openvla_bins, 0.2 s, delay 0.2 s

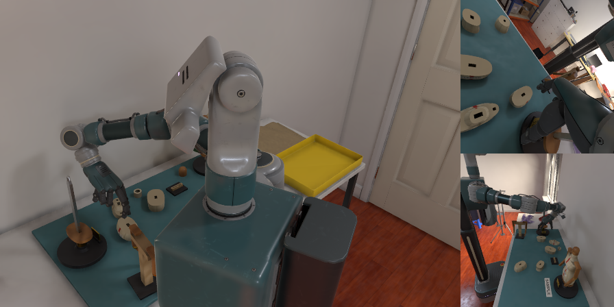R -351 153 1172, -12 89 43, 87 30 -38, 96, tips 15 -12 123, 24 105 124, 6 106 125, -10 41 66, -21 39 60. Base. Camera 891, 5 -84 -54

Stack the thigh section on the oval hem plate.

135 125 137 141 118 114 236 128 136 129 128 122 129 128 122 128 128 128 128 128 128 128 128 128 128
